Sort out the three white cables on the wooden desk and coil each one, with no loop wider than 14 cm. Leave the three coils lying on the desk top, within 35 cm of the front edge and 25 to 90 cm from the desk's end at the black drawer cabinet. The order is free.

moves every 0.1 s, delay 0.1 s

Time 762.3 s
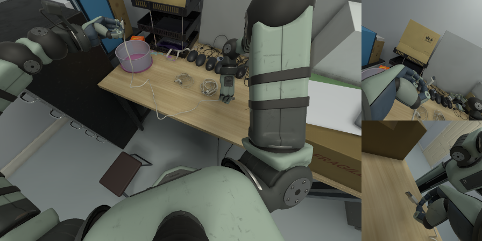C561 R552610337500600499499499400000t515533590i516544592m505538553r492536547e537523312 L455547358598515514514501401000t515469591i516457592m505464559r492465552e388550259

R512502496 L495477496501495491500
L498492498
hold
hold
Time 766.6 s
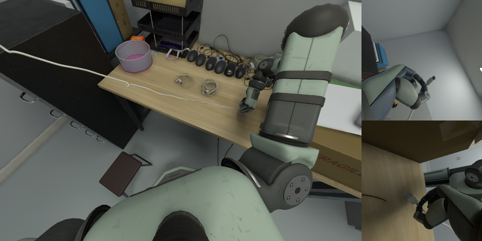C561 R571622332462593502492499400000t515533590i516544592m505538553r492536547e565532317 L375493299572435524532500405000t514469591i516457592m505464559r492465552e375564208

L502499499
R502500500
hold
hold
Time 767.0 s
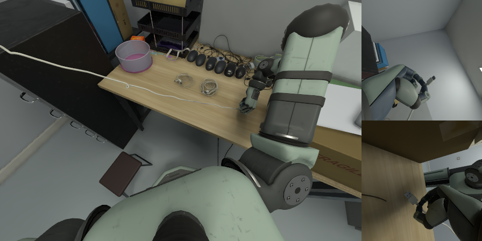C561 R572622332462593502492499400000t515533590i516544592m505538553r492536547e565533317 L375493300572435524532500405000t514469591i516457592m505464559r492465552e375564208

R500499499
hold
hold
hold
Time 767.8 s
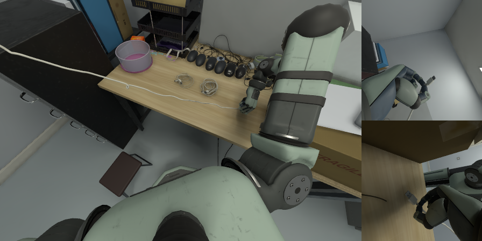C561 R572622332462593502492499400000t515533590i516544592m505538553r492536547e565532317 L375493299572435524532500405000t514469591i516457592m505464559r492465552e375564208

hold
hold
hold
hold
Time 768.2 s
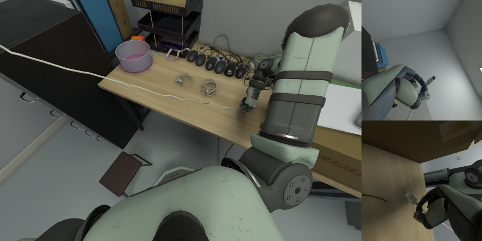C561 R572622332462593502492499400000t515533590i516544592m505538553r492536547e565532317 L375493300572435524532500405000t514469591i516457592m505464559r492465552e375564208

hold
hold
hold
hold
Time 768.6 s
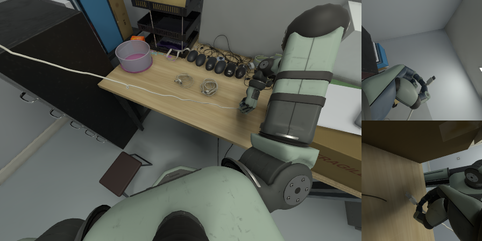C561 R572622332462593502492499400000t515533590i516544592m505538553r492536547e565532317 L375493300572435524532500405000t514469591i516457592m505464559r492465552e375564208

hold
hold
hold
hold
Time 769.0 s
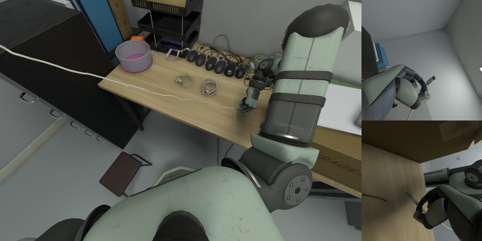C561 R572622332462593502492499400000t515533590i516544592m505538553r492536547e565532317 L375493300572435524532500405000t514469591i516457592m505464559r492465552e375564208

hold
hold
hold
hold
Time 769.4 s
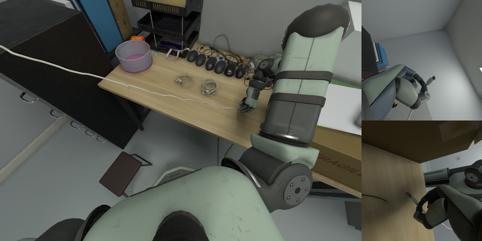C561 R572622332462593502492499400000t515533590i516544592m505538553r492536547e565532317 L375493300572435524532500405000t514469591i516457592m505464559r492465552e375564208

L499497497
L497495496
L497494495
L496493495
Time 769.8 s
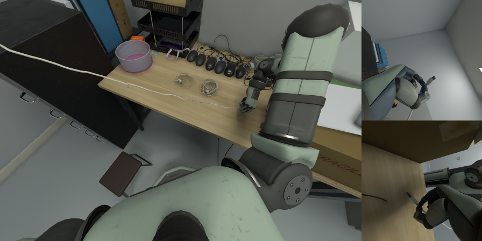C561 R572622332462593502492499400000t515533590i516544592m505538553r492536547e565533317 L374492299572435524532500405000t514469591i516457592m505464559r492465552e375563209

L496493495
L497494495
L498496497
hold
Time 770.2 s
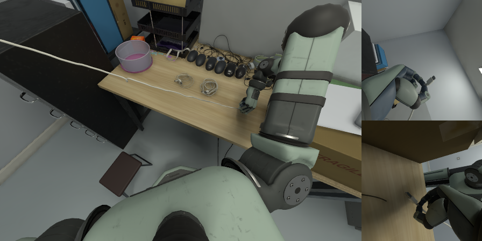C561 R572622332462593502492499400000t515533590i516544592m505538553r492536547e565532317 L372489297572435524532501405000t514469591i516457592m505464559r492465552e375563209

hold
hold
hold
hold
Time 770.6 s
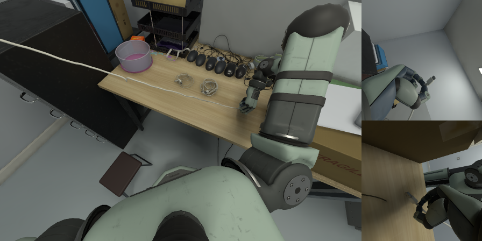C561 R572622332462593502492499400000t515533590i516544592m505538553r492536547e565532317 L372489297572435524532500405000t514469591i516457592m505464559r492465552e375563209

hold
hold
hold
hold
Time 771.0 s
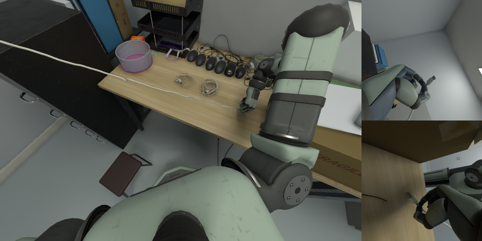C561 R572622332462593502492499400000t515533590i516544592m505538553r492536547e565532317 L372489297572435524532500405000t514469591i516457592m505464559r492465552e375563209

hold
hold
hold
hold
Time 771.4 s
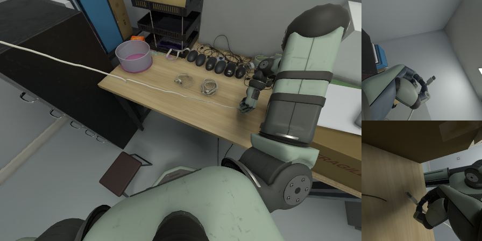C561 R572622332462593502492499400000t515533590i516544592m505538553r492536547e565532317 L372489297572435524532500405000t514469591i516457592m505464559r492465552e375563209

L499497497
L497496496
L497494496
L497494496
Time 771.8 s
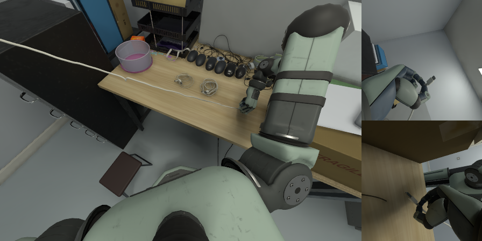C561 R572622332462593502492499400000t515533590i516544592m505538553r492536547e565532317 L371488297572435524532500405000t514469591i516457592m505464559r492465552e375562209

L497494496
L497495496
L498496497
hold
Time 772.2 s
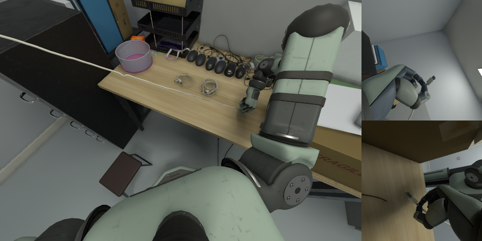C561 R572622332462593502492499400000t515533590i516544592m505538553r492536547e565532317 L370486295572435524532500405000t514469591i516457592m505464559r492465552e375562210

hold
hold
hold
hold
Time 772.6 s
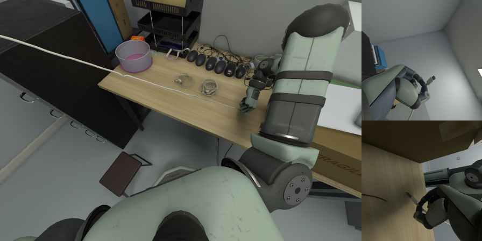C561 R572622332462593502492499400000t515533590i516544592m505538553r492536547e565532317 L370486295572435524532501405000t514469591i516457592m505464559r492465552e375562210

hold
hold
hold
hold
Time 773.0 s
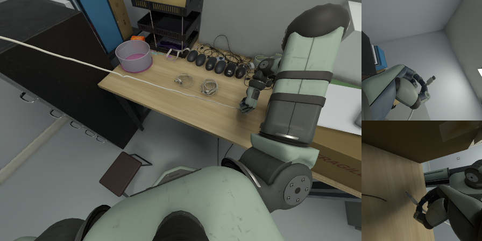C561 R572622332462593502492499400000t515533590i516544592m505538553r492536547e565532317 L370486295572435524532501405000t514469591i516457592m505464559r492465552e375562210

hold
hold
hold
hold
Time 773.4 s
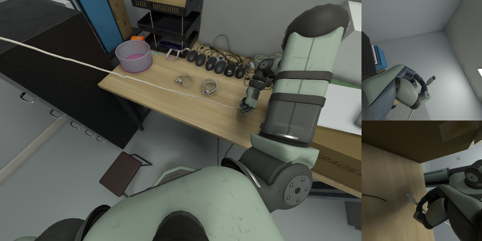C561 R572622332462593502492499400000t515533590i516544592m505538553r492536547e565532317 L369486295572435524532500405000t514469591i516457592m505464559r492465552e375562210

hold
hold
hold
hold
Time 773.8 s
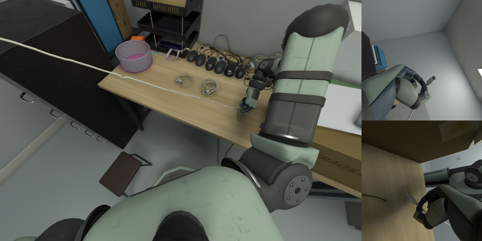C561 R572622332462593502492499400000t515533590i516544592m505538553r492536547e565532317 L369486295572435524532500405000t514469591i516457592m505464559r492465552e375562210

hold
hold
hold
hold
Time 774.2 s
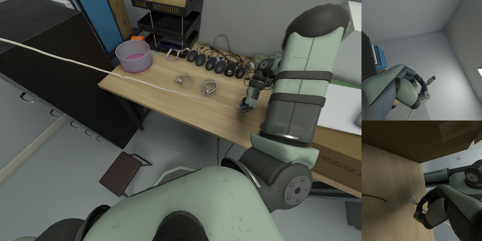C561 R572622332462593502492499400000t515533590i516544592m505538553r492536547e565532317 L369486295572435524532500405000t514469591i516457592m505464559r492465552e375562210

hold
hold
hold
hold
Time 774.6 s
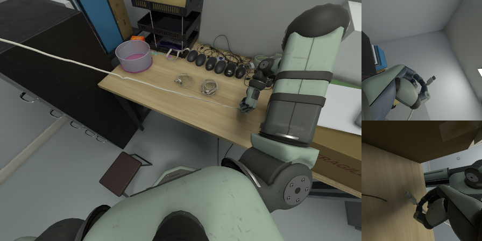C561 R572622332462593502492499400000t515533590i516544592m505538553r492536547e565532317 L369486295572435524532500405000t514469591i516457592m505464559r492465552e375562210

hold
hold
hold
hold
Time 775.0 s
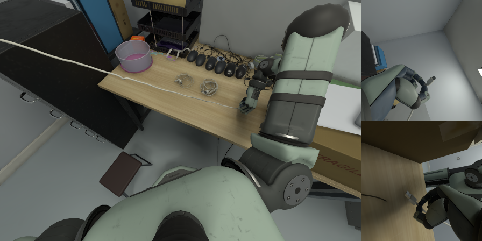C561 R572622332462593502492499400000t515533590i516544592m505538553r492536547e565532317 L369486295572435524532500405000t514469591i516457592m505464559r492465552e375562210

hold
hold
hold
hold
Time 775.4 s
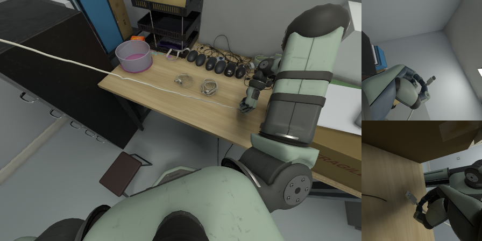C561 R572622332462593502492499400000t515533590i516544592m505538553r492536547e565532317 L369486295572435524532500405000t514469591i516457592m505464559r492465552e375562210

hold
hold
hold
hold
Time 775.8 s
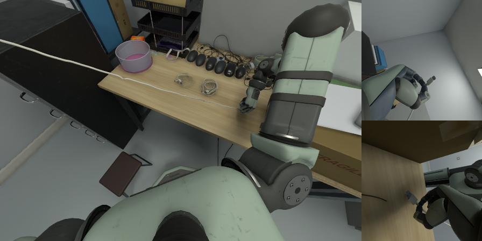C561 R572622332462593502492499400000t515533590i516544592m505538553r492536547e565532317 L369486295572435524532500405000t514469591i516457592m505464559r492465552e375562210

hold
hold
hold
hold
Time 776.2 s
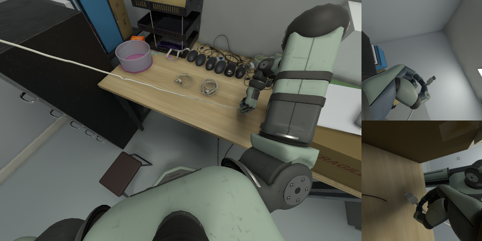C561 R572622332462593502492499400000t515533590i516544592m505538553r492536547e565532317 L369486295572435524532500405000t514469591i516457592m505464559r492465552e375562210

hold
hold
hold
hold
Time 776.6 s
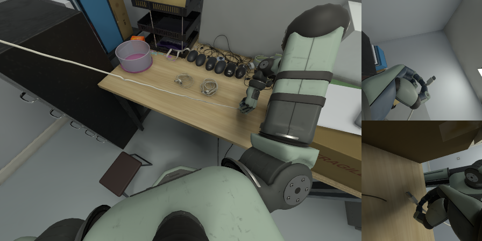C561 R572622332462593502492499400000t515533590i516544592m505538553r492536547e565532317 L369486295572435524532500405000t514469591i516457592m505464559r492465552e375562210

hold
hold
hold
hold
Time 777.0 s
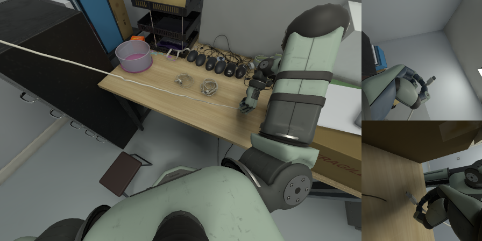C561 R572622332462593502492499400000t515533590i516544592m505538553r492536547e565532317 L369486295572435524532500405000t514469591i516457592m505464559r492465552e375562210

hold
hold
hold
hold
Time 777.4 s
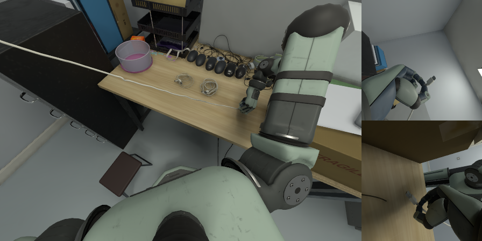C561 R572622332462593502492499400000t515533590i516544592m505538553r492536547e565532317 L369486295572435524532500405000t514469591i516457592m505464559r492465552e375562210

hold
hold
hold
hold
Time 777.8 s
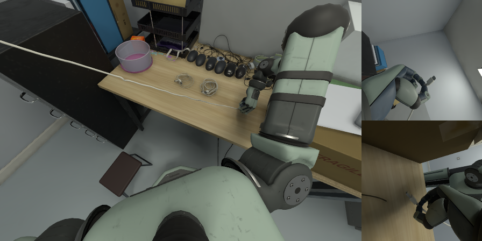C561 R572622332462593502492499400000t515533590i516544592m505538553r492536547e565532317 L369486295572435524532500405000t514469591i516457592m505464559r492465552e375562210

hold
R497503499500498496500 L513498502499501502500
R493507499500496493500 L525496505498501505500
R491508499500495491500 L530494507498501507500
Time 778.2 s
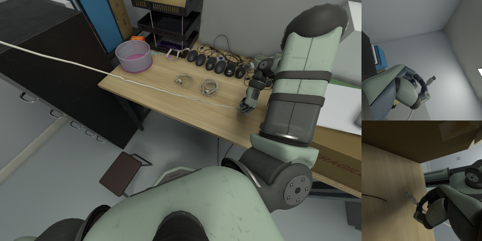C561 R571623332466594501493499400000t515533590i516544592m505538553r492536547e559533319 L373486296574437524531500405000t514469591i516457592m505464559r492465552e375561210

R493507499500495491500 L529495507498501507500
R493506499500495492500 L530495506498502507500
R493506499501495492500 L529494506498502506500e500494508
R494507499501495491500 L528495506498501506500e500494508
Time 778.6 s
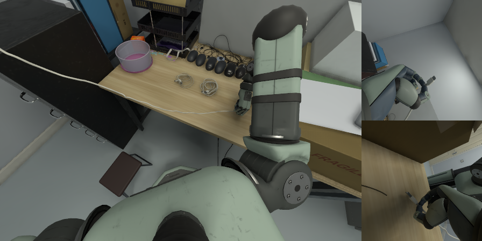C561 R568626332478598499501499400000t515533590i516544592m505538553r492536547e545535321 L385484299580445524529500404000t514469591i516457592m505464559r492465552e375558212

R494507498500496491500 L527496506498500506500e500495509
R494506498500496493500 L526495505498501506500
R496506498500496494500 L526495505498501505500
R496506498500497494500 L526494505499501506500
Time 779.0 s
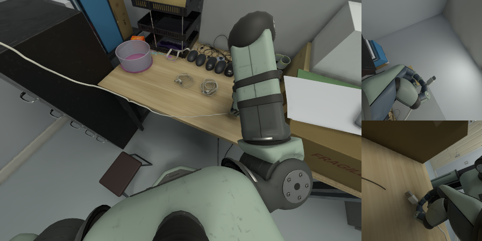C561 R565629332490599499507500400000t515533590i516544592m505538553r492536547e534537321 L396483302585453525528500404000t514469591i516457592m505464559r492465552e375556215

R496506498500497495500 L525495505499500506500
R497506499500497495500 L524495505498500505500
R497506499500497495500 L522496504498501505500
L515497502
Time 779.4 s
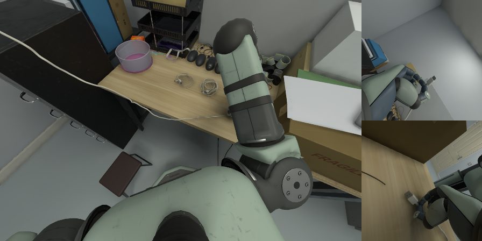C561 R564632331498600498512498401000t515533590i516544592m505538553r492536547e527540320 L407481305588461525528500404000t514469591i516457592m505464559r492465552e376552218

hold
R501500499500500500500 L502499499
hold
hold
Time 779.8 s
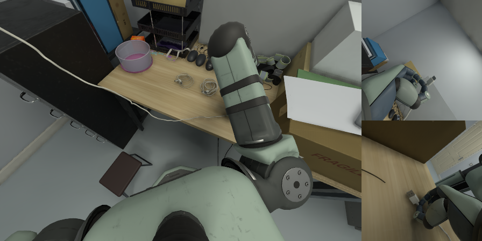C561 R563632331500600498512498401000t515533590i516544592m505538553r492536547e526540320 L409481305589462525527500404000t514469591i516457592m505464559r492465552e376551219

hold
hold
hold
hold
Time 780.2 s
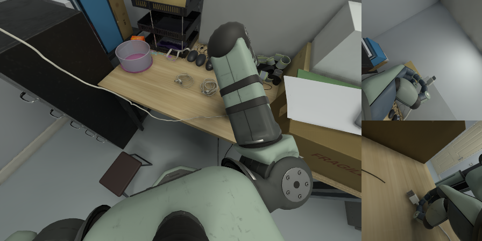C561 R563632331500600498513498401000t515533590i516544592m505538553r492536547e526540320 L409481305589462525527500404000t514469591i516457592m505464559r492465552e376551219

hold
hold
hold
hold
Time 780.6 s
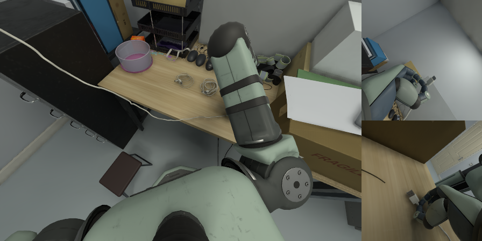C561 R563632331500600498513498401000t515533590i516544592m505538553r492536547e526540320 L409481305589462525527500404000t514469591i516457592m505464559r492465552e376551219

Rt501512493i502488492
Rt500501499i500501498m500499504r500499503
Rt498485502i497517500m500500505r500499504
Rt498478501i497521500m500498507r500497506
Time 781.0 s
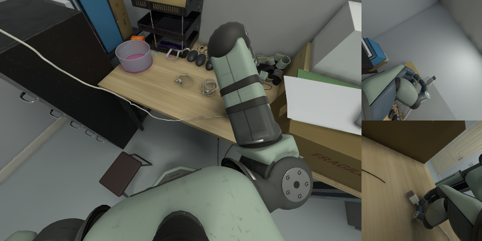C561 R563632331500600498513498401000t515533590i516545591m505537554r492536549e526540320 L409481305589462525527500404000t514469591i516457592m505464559r492465552e376551219

Rt497477501i497523500m500499506r500498506
Rt498487499i499513499m500500505r500499504
Rt498492499i499505500
Rt500496499i500501500
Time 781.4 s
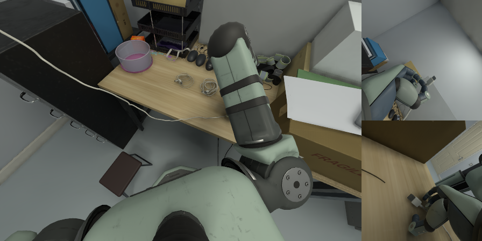C561 R563632331500600498513498401030t512511591i513569591m505536562r492534555e526540320 L409481305589462525527500404000t514469591i516457592m505464559r492465552e376551219

Rt501499499
hold
Rt502501500
Rt501501500
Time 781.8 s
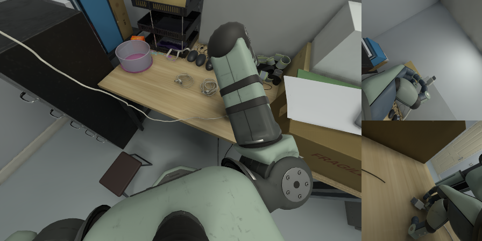C561 R563632331500600498513498401031t512509591i513569591m505537562r492534555e526540320 L409481305589462525527500404000t514469591i516457592m505464559r492465552e376551219

hold
hold
hold
hold
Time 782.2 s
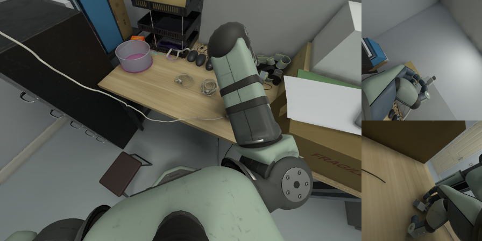C561 R563632331500600498513498401031t513510591i513569591m505537562r492534555e526540320 L409481305589462525527500404000t514469591i516457592m505464559r492465552e376551219

hold
hold
hold
R500496499500501500500
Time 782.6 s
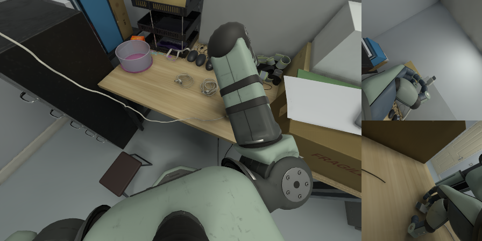C561 R563632331500600498513498401030t513510591i513569591m505537562r492534555e526540320 L409481305589462525527500404000t514469591i516457592m505464559r492465552e376551219

R500491499500502500500
R499489499500505500500
R498489499500509500500
R496489498500514500500
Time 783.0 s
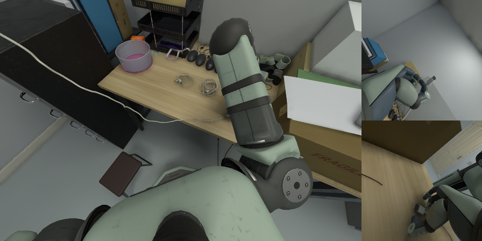C561 R563629331500600498507498400030t513510591i513569591m505537562r492534555e529537319 L409481305589462525527500404000t514469591i516457592m505464559r492465552e376551219

R493488497501517500500
R489488497501519500500
R488489497501518500500
R492493497500512500500
